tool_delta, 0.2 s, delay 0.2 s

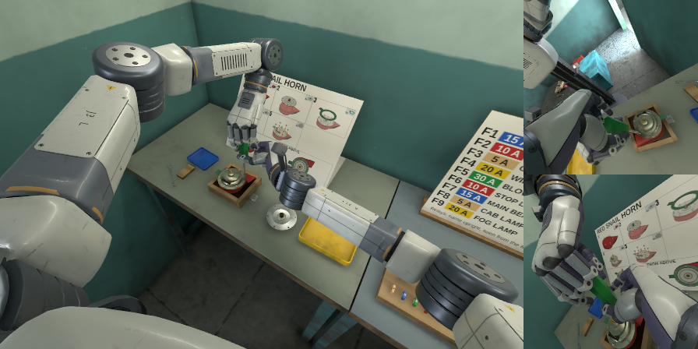R -51 482 519, -87 31 39, 41 0 91, 11, tips 15 29 124, 15 65 125, 7 45 62, -10 43 56, -22 42 51. L -55 439 519, 0 100 0, 44 0 90, 24, tips 15 -20 124, 15 -74 126, 6 -43 74, -10 -40 66, -22 -39 59. Base. Head 24 48. Camera 647, 0 74 67, 100 0 0

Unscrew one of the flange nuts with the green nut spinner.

R500500500500500500504t500497500i500503500m500500500r500500500l501500500 L501500500500500500490t500493500i500509500m500500499r500500500l500500500 B500500500 E499500
